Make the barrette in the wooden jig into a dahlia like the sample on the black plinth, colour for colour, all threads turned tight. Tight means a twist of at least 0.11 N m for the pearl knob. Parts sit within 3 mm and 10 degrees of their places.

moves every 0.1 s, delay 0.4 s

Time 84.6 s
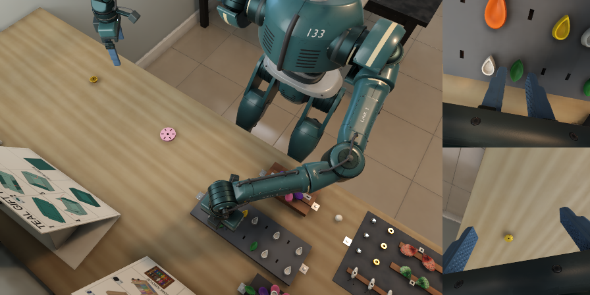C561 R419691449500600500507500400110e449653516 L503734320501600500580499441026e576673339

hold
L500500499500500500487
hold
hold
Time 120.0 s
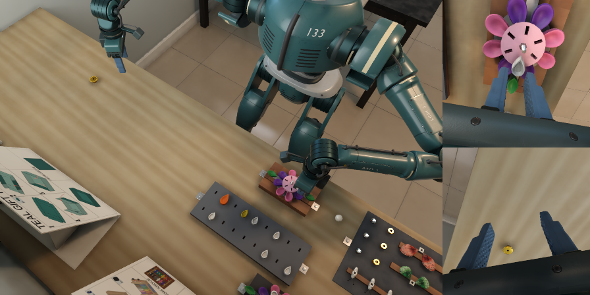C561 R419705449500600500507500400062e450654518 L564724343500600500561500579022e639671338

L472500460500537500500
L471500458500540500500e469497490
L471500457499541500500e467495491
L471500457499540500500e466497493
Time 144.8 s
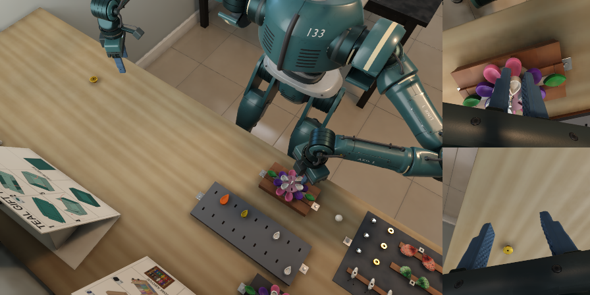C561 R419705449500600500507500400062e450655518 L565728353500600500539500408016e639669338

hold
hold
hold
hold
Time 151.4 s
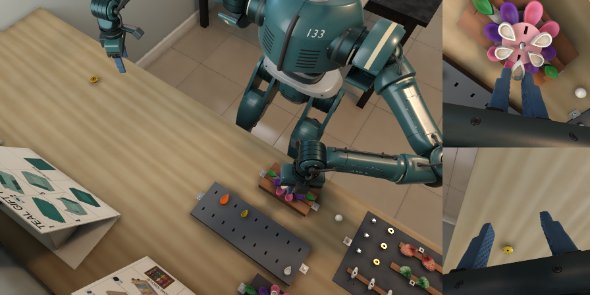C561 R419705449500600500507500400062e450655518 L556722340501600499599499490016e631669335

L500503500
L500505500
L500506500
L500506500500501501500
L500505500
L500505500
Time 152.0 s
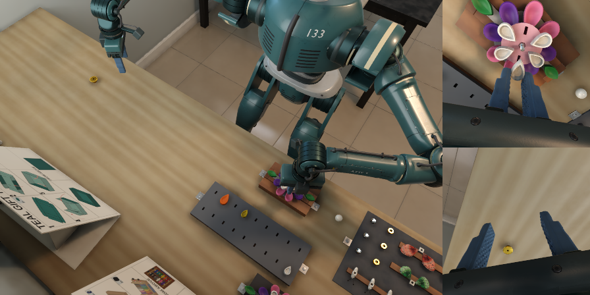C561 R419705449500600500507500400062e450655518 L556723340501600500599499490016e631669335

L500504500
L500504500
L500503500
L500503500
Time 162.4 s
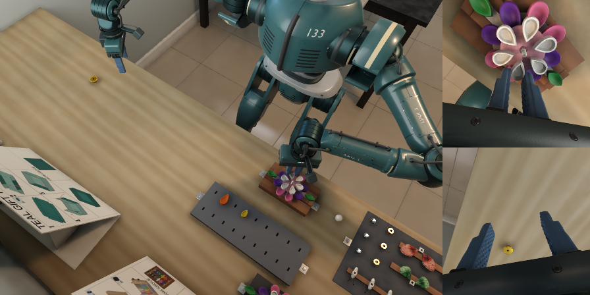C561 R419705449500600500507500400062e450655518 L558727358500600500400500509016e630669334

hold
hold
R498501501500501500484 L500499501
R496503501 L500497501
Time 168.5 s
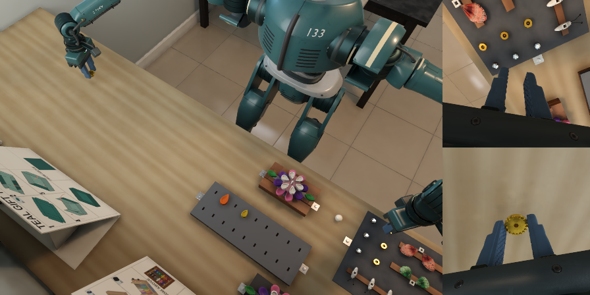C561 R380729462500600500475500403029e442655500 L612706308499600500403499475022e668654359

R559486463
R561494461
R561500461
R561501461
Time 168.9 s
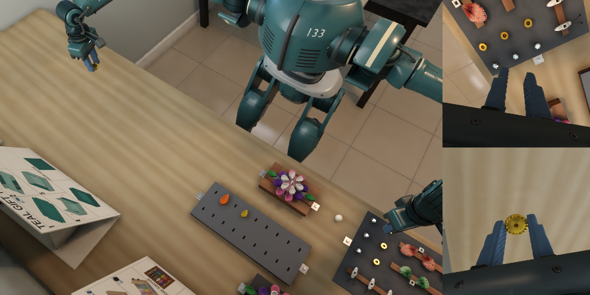C561 R395713452500600500475500403029e445653508 L612706308499600500403499475022e668654359

R562501460e492493480
R562501460e490490472
R562501460e489489466
R562501461499499499500e490489459
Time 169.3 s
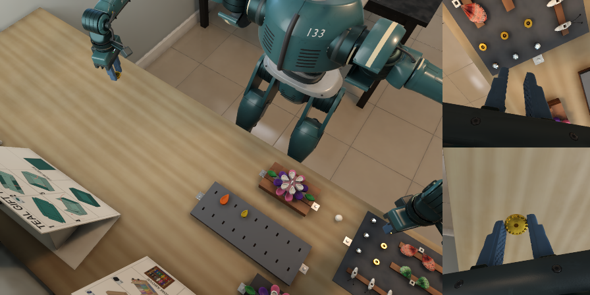C561 R419710437499600501475501403029e444652506 L612706308499600500403499476022e668654359

R562500461
R562501460
R563501460
R562501460
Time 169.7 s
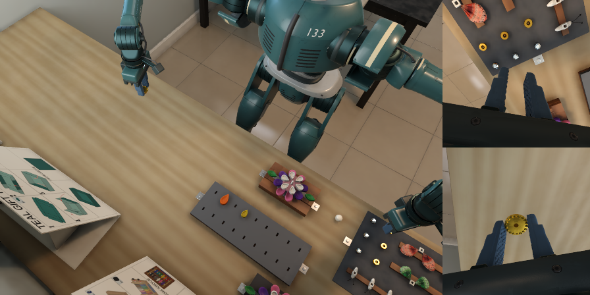C561 R445710421500600501475501403029e440648493 L612706308499600500403499476022e668654359

R562501461e509491432
R562501461e516491430
R562500460e523494430
R562500460e529497433
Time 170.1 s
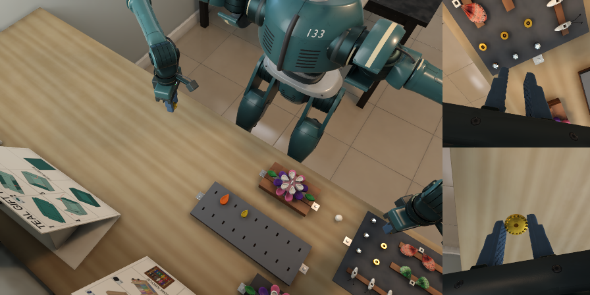C561 R467710406500600501476501403029e438645475 L612706308499600500403499476022e668654359

R561500460
R561500461
R562500461
R562501461
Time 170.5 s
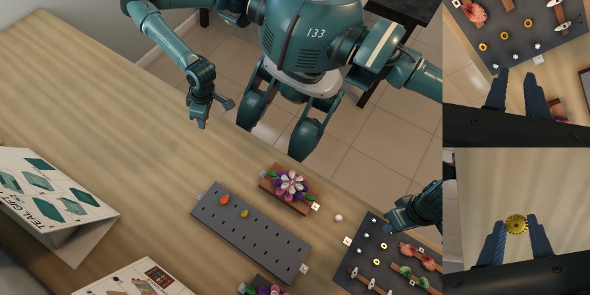C561 R492710390500600501476501403029e444641446 L612706308499600500403499476022e668654359

R562501460
R561500460
R558500462
R554500465
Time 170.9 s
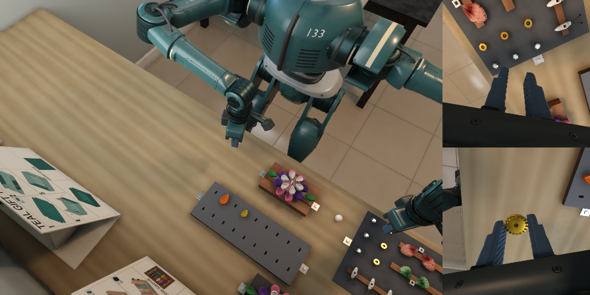C561 R521710373500600501476501403029e466642416 L612706308499600500403500476022e668654359

R543501472
R532502479
R518505487
R509508493
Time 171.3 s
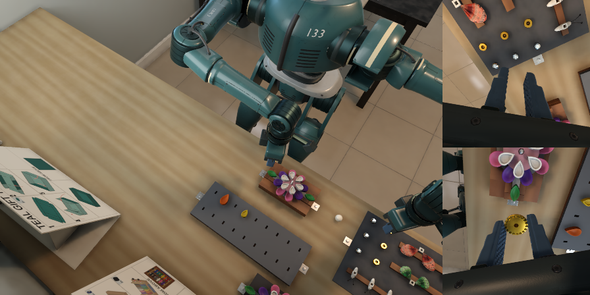C561 R543710359500600501476501403029e484644404 L612706308499600500403499476022e668654359

R503509496
R501507498
R499504500
hold
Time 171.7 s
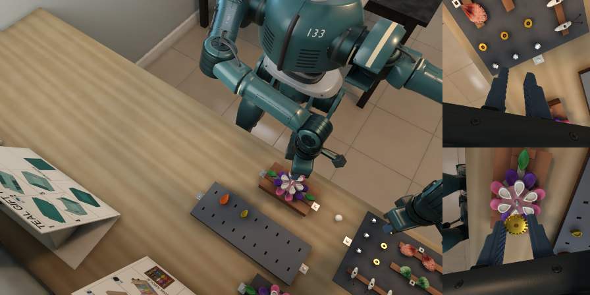C561 R557711350500600500476500403029e501648399 L612706308499600500403499476022e668654359

hold
hold
hold
hold
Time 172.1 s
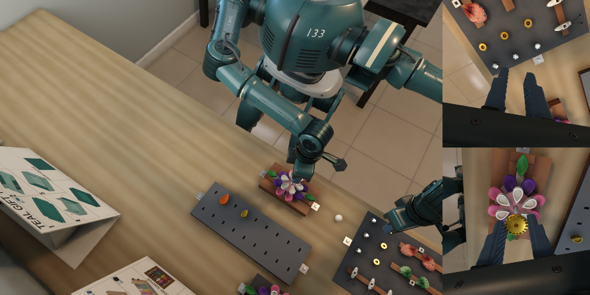C561 R558714349500600500476500403029e502649399 L612706308499600500403499476022e668654359

R500501500
R500503500
R500505500
R500505500
R500505500
R500506500
R500506500
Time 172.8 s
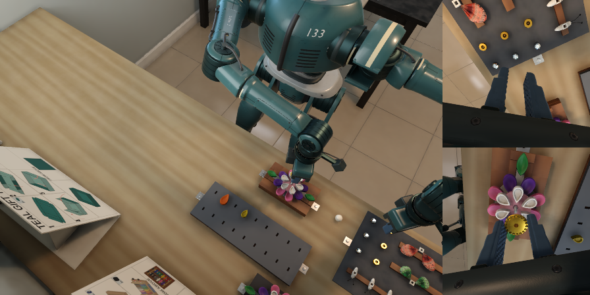C561 R557714349500600500476500403029e501649399 L612706308499600500403499475022e668654359

R500506500
R500506500
R500506500
R500506500
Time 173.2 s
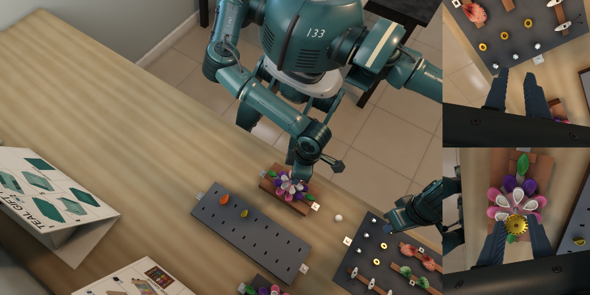C561 R557717349500600500476500403029e502650399 L612706308499600500403499475022e668654359

R500506500
R500505500
R500504500
R500505500
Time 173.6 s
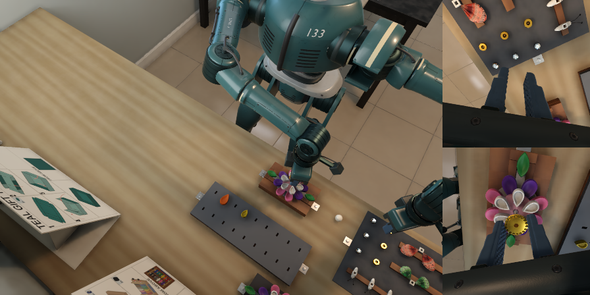C561 R557719349500600500476500403029e502651398 L612706308499600500403499475022e668654359

R500505500
R500505500
R500505500
R500505500
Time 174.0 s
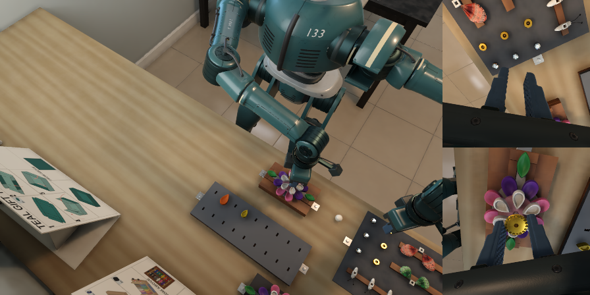C561 R557722349500600500476500403029e502653398 L612706308499600500403499476022e668654359

R500505500
R500505500
R500504500
R500502500
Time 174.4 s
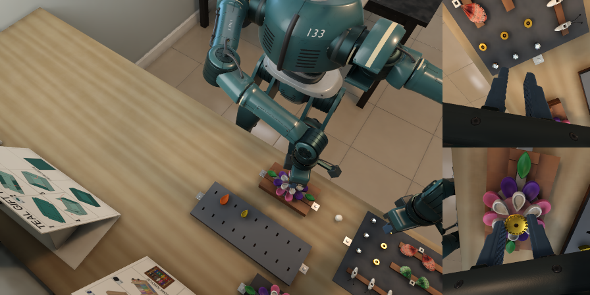C561 R557724349500600500476500403029e502654398 L612706308499600500403499476022e668654359

R500501500500500500510
R500501500500500500508
hold
hold
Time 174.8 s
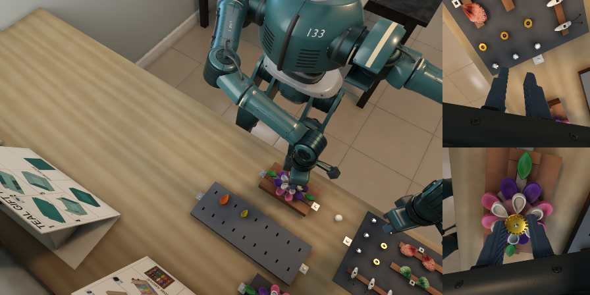C561 R557726349500600500476500403029e502655398 L612706308499600500403499476022e668654359

hold
hold
R500498500
R500496500 L500500500500500500515
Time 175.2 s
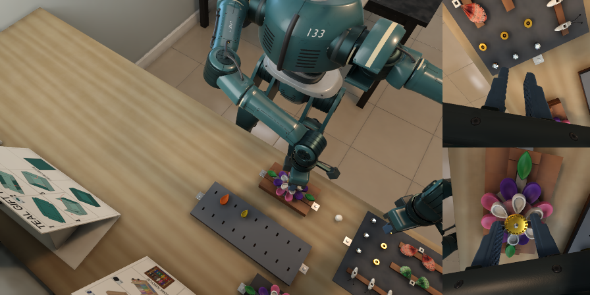C561 R557726349500600500476500403037e502655398 L612706308499600500403499475022e668654359

R500491500 L500501501500499500500
R500486500 L499502502500495500500
R499481501 L495506504500486500500
R496479503 L491510507500476500500
R489477508 L487515511500464500500
R480477514 L484518514500455500500
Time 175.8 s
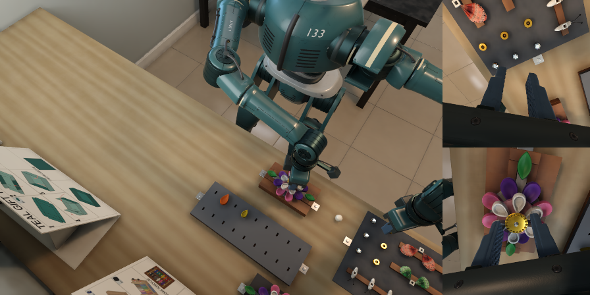C561 R558723349500600500476500403037e502653398 L612706308499600500403499474037e668654359

R468478523 L482521516501449500500
R458479530e452478520 L481522516501446500500
R449483536e446481527 L481522517500446500500
R444488540 L481522517500446500500
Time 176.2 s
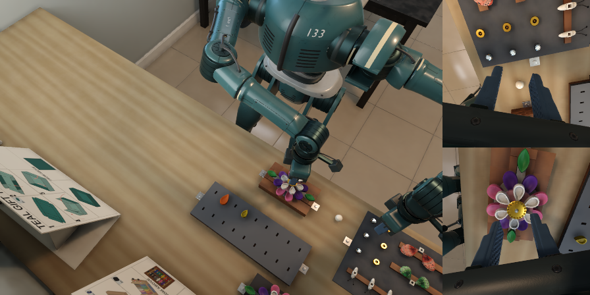C561 R554714352500600500476500403037e496647400 L608711311500600500421499438037e668655358

R442494542 L481521516500447501500
R442498542 L482520515500449501500
R442501542 L486518513501457500500e493503491
R442501542501500501500 L489515510501467500500e494501492
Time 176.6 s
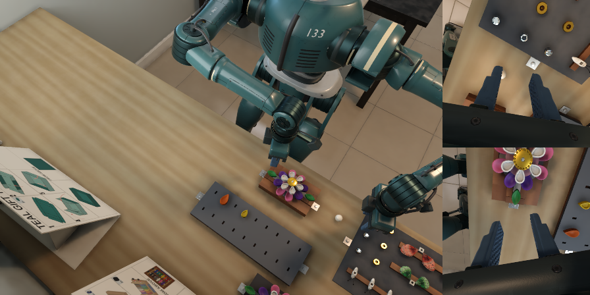C561 R536707364500600500476500403037e473640411 L601720318500600500485500401037e665657356

R442501542 L493512505500480500500
R441501543 L497512503500490500500
R441501542e472504569 L499510502500496500500
R442501542e479505572 L500507500
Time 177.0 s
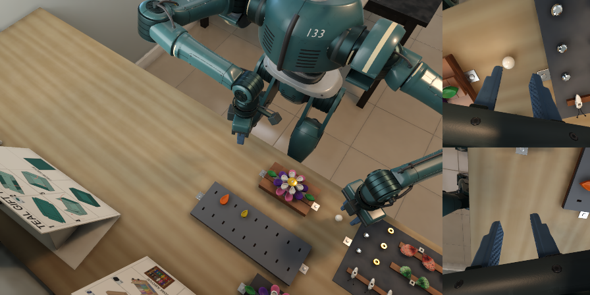C561 R513705382501600500476500403037e452639432 L594728324500600500549500413037e662658352

R442500542e486509573 L500503500
R441501543e493512574
R441501542e500512572
R441501542
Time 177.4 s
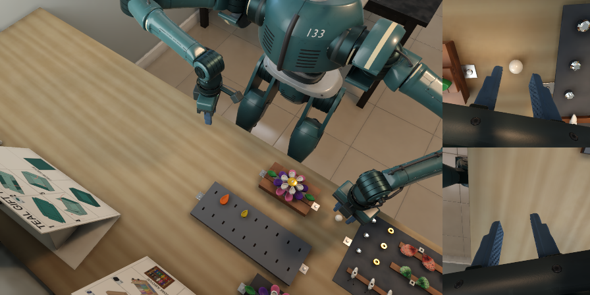C561 R489705399500600500476500403037e440641460 L593732325500600500561500421037e661659351

R441500542
R441500543
R441501543
R442501542
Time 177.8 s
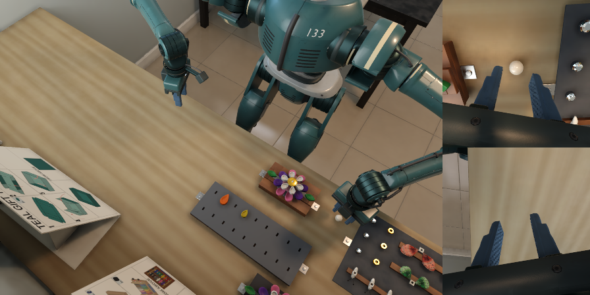C561 R465705416500600499476500403037e439647490 L593733325500600500561500421037e661659351

R445501540
R449500536
R459500529
R470501522
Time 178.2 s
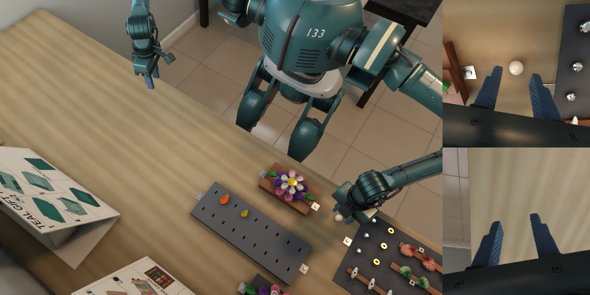C561 R444705431500600499476500403037e444651507 L593733325500600500561500421037e661659351

R482501513
R491500506
R497500502
hold
